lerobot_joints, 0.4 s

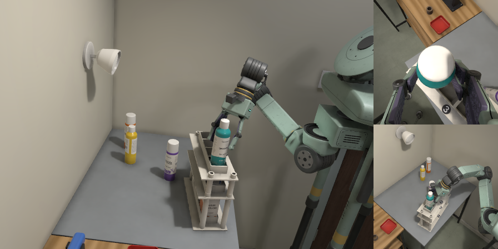R joints 54 108 -47 118 -63 88 23, 597 150 315, 30 40 -87, 81 -58 1, 59. Torso joints 599. Base. Camera 730 1084 800, -1 -90 -43, -99 -4 11
{"j1.pos": 54.4, "j2.pos": 108.4, "j3.pos": -47.1, "j4.pos": 117.6, "j5.pos": -62.9, "j6.pos": 87.7, "j7.pos": 22.9, "grip.pos": 49, "t1.pos": 599.4, "forward.pos": 0.0, "left.pos": 0.0, "turn_left.pos": 0.0}

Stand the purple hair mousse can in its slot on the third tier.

{"j1.pos": 64.2, "j2.pos": 101.8, "j3.pos": -40.9, "j4.pos": 120.2, "j5.pos": -59.3, "j6.pos": 93.8, "j7.pos": 16.2, "grip.pos": 59, "t1.pos": 599.4, "forward.pos": 0.1, "left.pos": 0.0, "turn_left.pos": 0.0}
